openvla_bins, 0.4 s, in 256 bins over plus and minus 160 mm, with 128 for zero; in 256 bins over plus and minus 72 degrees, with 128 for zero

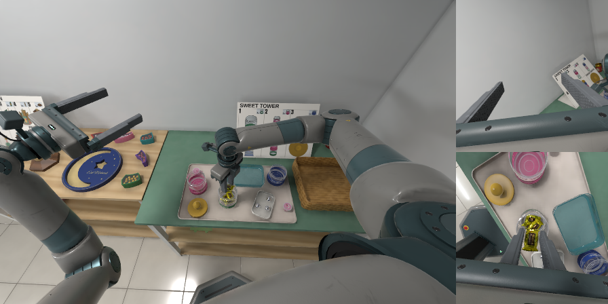R -2 139 726, 0 66 76, 61 -60 52, 34. L -300 -127 486, 54 -58 60, 81 57 -17, 128. Camera 1580, 0 -66 -76

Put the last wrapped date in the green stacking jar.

130 140 142 128 128 128 56 128 128 128 128 128 128 255
